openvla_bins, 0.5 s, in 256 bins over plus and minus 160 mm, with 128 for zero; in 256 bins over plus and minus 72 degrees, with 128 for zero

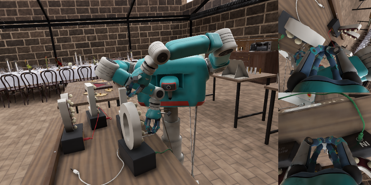R 68 213 954, -12 99 12, -59 2 -80, 12, tips 0 -11 122, 11 0 122, 0 15 123, -15 0 123. L -39 4 749, -53 72 45, -80 -24 -55, 1, tips 0 7 124, 7 0 125, 0 -7 124, -7 0 124. Base. Camera 546, -8 -96 -27

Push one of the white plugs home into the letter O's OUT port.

150 153 114 125 103 122 0 128 129 128 128 128 127 128 127 127 129 128 128 126 151 136 128 125 127 0 128 129 127 129 128 129 128 127 127 128 128 128 128 128 128
